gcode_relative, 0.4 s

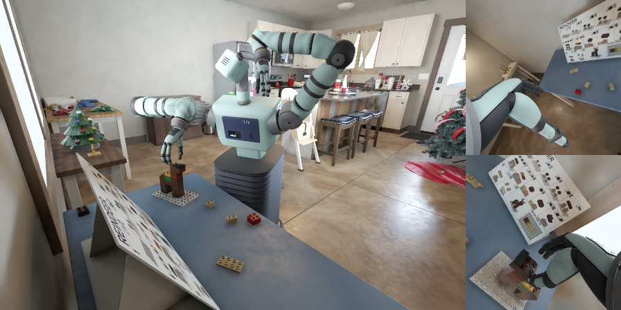R 524 -107 900, 0 0 -100, 100 -10 0, 43, tips 13 12 105, 20 68 105, 5 68 106. L 330 152 1136, 0 0 -100, -82 -57 0, 81, tips 13 10 103, 18 -89 104, 3 -90 105. Base. Camera 1114 412 1194, -85 -40 -34, -43 90 0

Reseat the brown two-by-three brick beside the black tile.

T1 G91 G1 X0.3 Y-0.6 Z-13.5 A0.0 B0.1 C0.1 S28.8
T1 M100 (thumb) 0.0 4.6 0.0
T1 M100 (index) 0.0 -6.6 0.0
T1 M100 (middle) 0.0 -7.2 0.0
